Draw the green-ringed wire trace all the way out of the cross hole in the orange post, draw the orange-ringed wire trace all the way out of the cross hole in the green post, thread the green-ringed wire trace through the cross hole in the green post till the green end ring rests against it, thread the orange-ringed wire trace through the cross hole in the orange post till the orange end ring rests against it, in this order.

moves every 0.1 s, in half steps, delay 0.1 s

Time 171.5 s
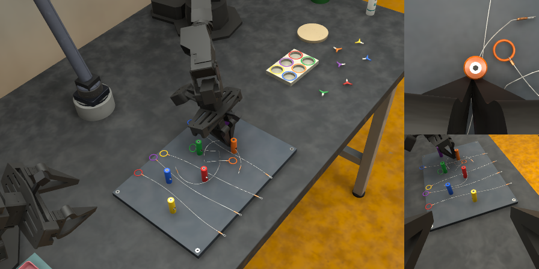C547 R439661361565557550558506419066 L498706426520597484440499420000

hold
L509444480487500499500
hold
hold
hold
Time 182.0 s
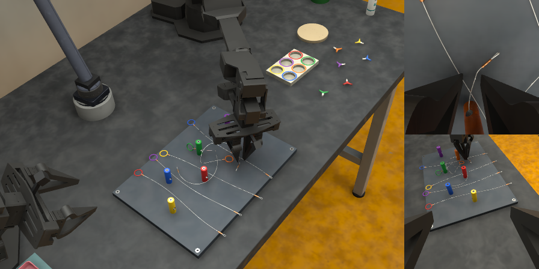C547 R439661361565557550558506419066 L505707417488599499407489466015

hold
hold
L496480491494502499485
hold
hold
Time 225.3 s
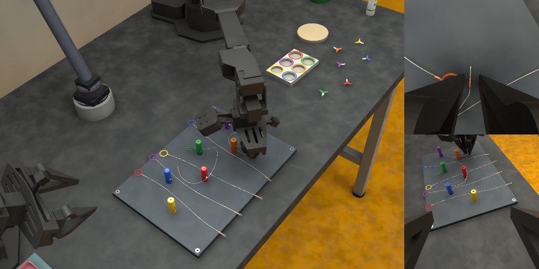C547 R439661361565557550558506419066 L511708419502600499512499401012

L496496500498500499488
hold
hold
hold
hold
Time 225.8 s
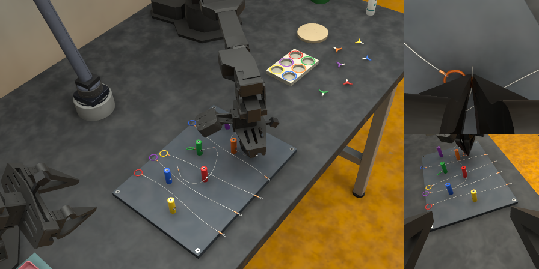C547 R439661361565557550558506419066 L511708419502600499512498401001

hold
L505464491493498501500
L514438487488494500500
L522428494488488500500
L533424503491482500500
L541422514491472500500
L547424522488464500500
L549432527488456500500
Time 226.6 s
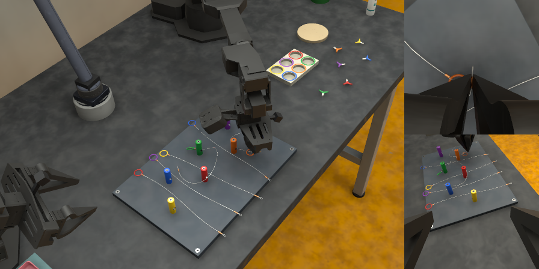C547 R439661361565557550558506419066 L514704421501600499522499402001

L552440529489452499500
L552444534489452499500
L553446537490452497500
L547446543491456495500
L541448546494460494500
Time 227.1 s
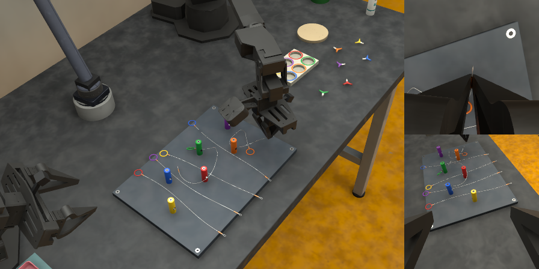C547 R439661361565557550558506419066 L522701427502600499549498413001

L533448548494464494500
L525448549494466494500
L524450548494466494500
L522454547496468495500
L521458540496474495500
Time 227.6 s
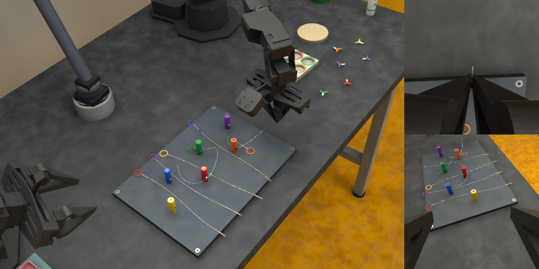C547 R439661361565557550558506419066 L528699438504600501569498428001

L516462532496478495500
L515462522
L512462516493490496500
L512462511
L511462509492494498500
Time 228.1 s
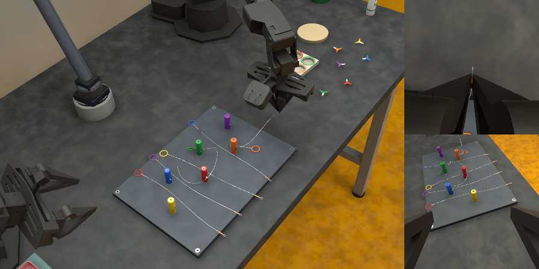C547 R439661361565557550558506419066 L530698445505600504578498438001

L511462509492494498500
L511464509492494498500
L511464509492494498500
L509464508492494498500
L509464505
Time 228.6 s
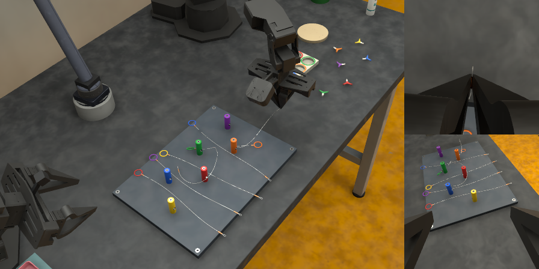C547 R439661361565557550558506419066 L531698447505600504580499440001

L508462502490494497500
hold
hold
L506466497492498498500
hold
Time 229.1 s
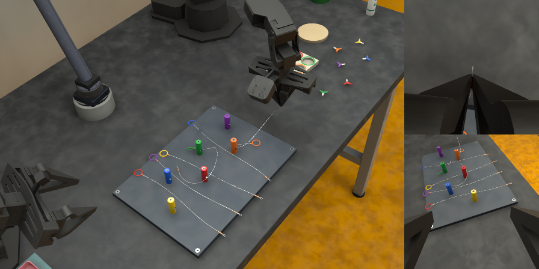C547 R439661361565557550558506419066 L531697448505600504581498441001

hold
hold
hold
hold
hold
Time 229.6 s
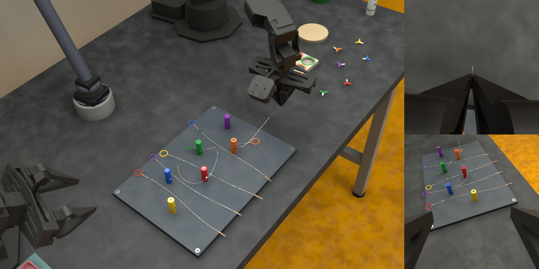C547 R439661361565557550558506419066 L531697448505600504581498441001

hold
hold
hold
hold
L506466494492500498500
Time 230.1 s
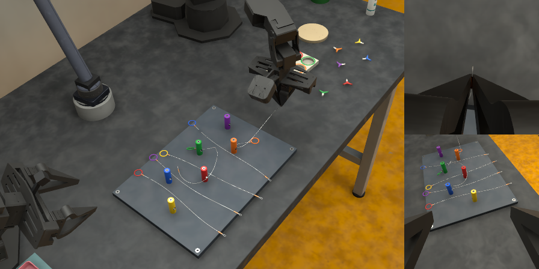C547 R439661361565557550558506419066 L531697448505600504581498441001

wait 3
L507466495
hold
L510464494
hold
L510464494
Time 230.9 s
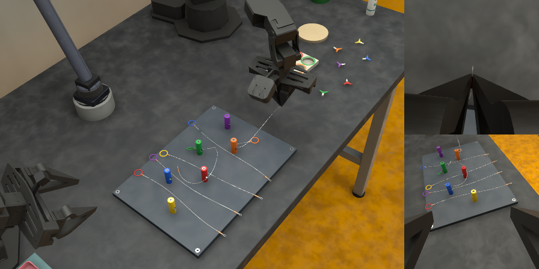C547 R439661361565557550558506419066 L531697449505600504581498441001

L511464492
hold
L511464492
L512462491
L512462491489502499500
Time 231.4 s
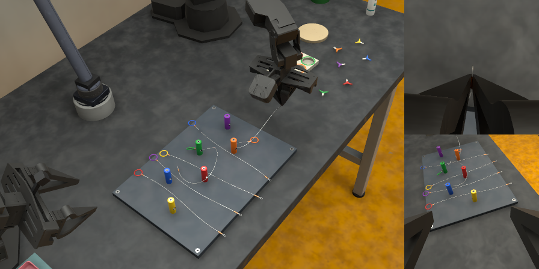C547 R439661361565557550558506419066 L532697449505600504581498441001

L512462491
L512462491
L514460492
hold
L512460491
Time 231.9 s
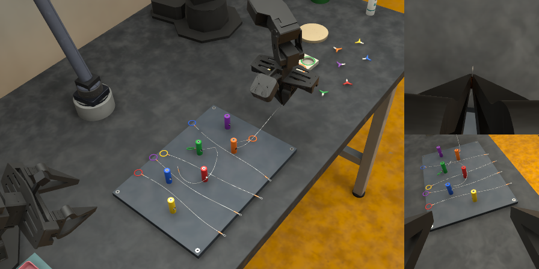C547 R439661361565557550558506419066 L532697449504600504580499440001

L513458489
L513458489489500496500
L513458489
L513458489
L513456489
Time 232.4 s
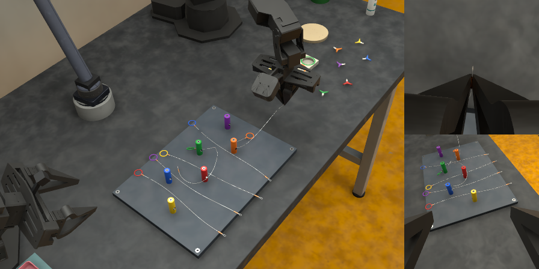C547 R439661361565557550558506419066 L533697449504600503580499441001

L513456489
L514454487
hold
L514456487
hold
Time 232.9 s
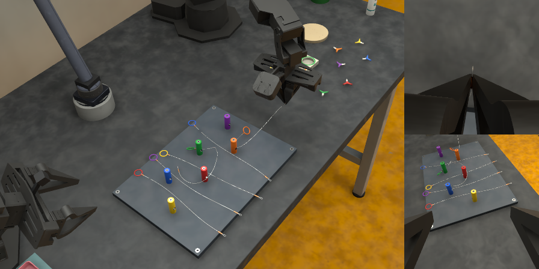C547 R439661361565557550558506419066 L534696449504600503580498440001

L513462489
hold
hold
hold
hold
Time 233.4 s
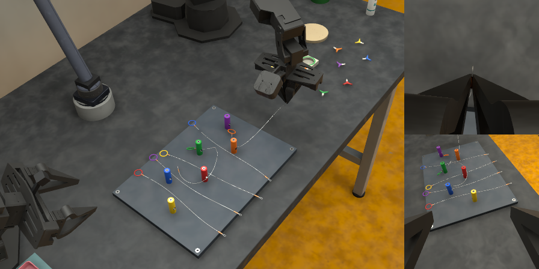C547 R439661361565557550558506419066 L534695449504600503580498441001

hold
hold
hold
hold
hold
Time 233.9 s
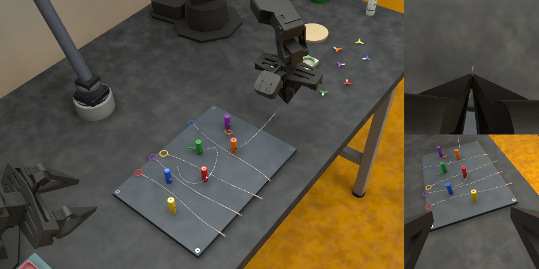C547 R439661361565557550558506419066 L534695449504600503580498441001

hold
hold
L509466489
L510468487
L511474488495500497500
L510482490
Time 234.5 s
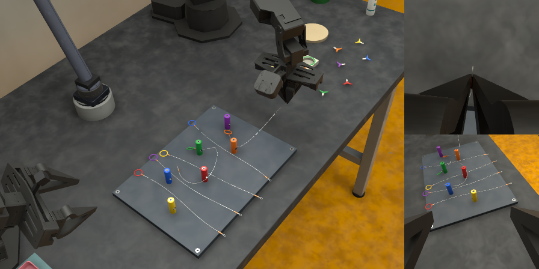C547 R439661361565557550558506419066 L534695448505600502580498441001

L512486491
hold
L512484491
L515482490
L517480491
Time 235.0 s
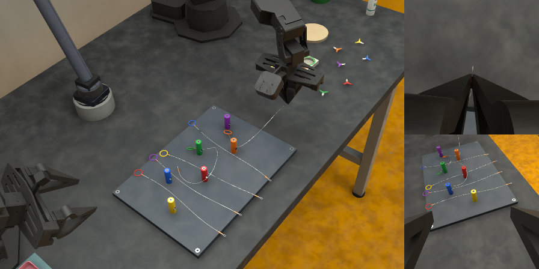C547 R439661361565557550558506419066 L535695448505600503580498441001

L516480493497500498500
L516480493
L516482493
L515482490
hold
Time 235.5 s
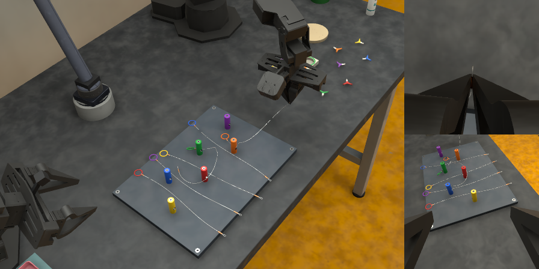C547 R439661361565557550558506419066 L536695448505600503580498440001

L513482489
L512482491
L514482492
L514480492
L515480490
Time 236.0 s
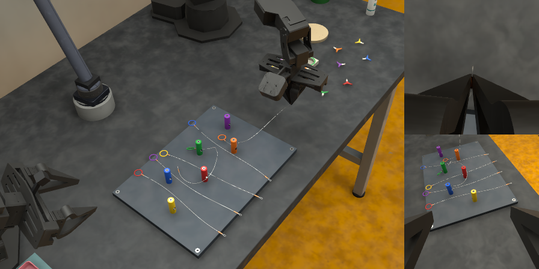C547 R439661361565557550558506419066 L537695448505600503580498440001

L514482492
L514482492
L514482492
L514482492
L514482492
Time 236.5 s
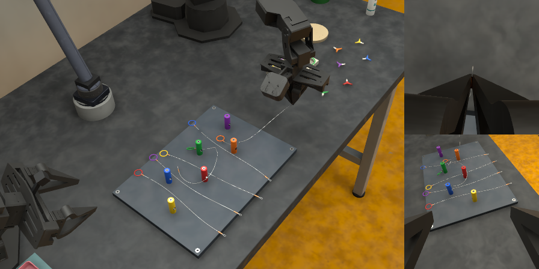C547 R439661361565557550558506419066 L538696448505600503580498440001

L516482493
L516482493
L516482493
L514482492
L514480492
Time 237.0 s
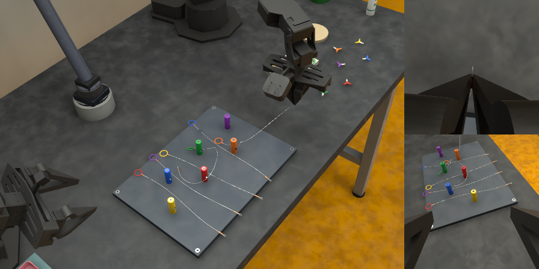C547 R439661361565557550558506419066 L539696448505600503580498440001

L515480490
L516478488496502495500
L518480485496504495500
L519480483497508496500
L521482480497510496500
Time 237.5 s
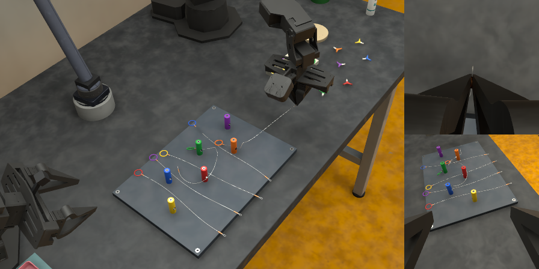C547 R439661361565557550558506419066 L540696447505600504580498439001

L522482478498512495500
L523482479498512495500
L523480476498512495500
L521480475498514495500
L521480475497514494500
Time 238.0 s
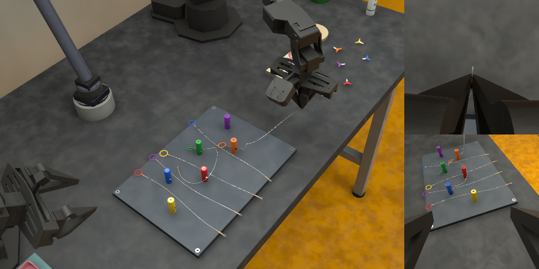C547 R439661361565557550558506419066 L543696444507600505574498433001

L521482475497514494500
L519480474496514495500
L517480473498514495500
L516478475498514495500
L516480475497514494500
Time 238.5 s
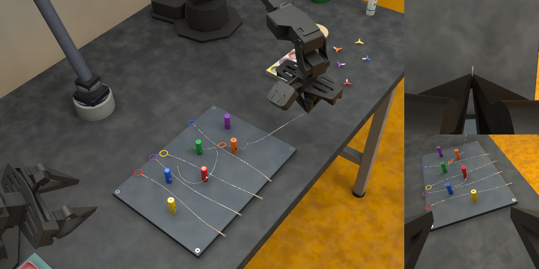C547 R439661361565557550558506419066 L546696441509599506567498426001

L513480477496512495500
L511480481496510495500
hold
hold
hold
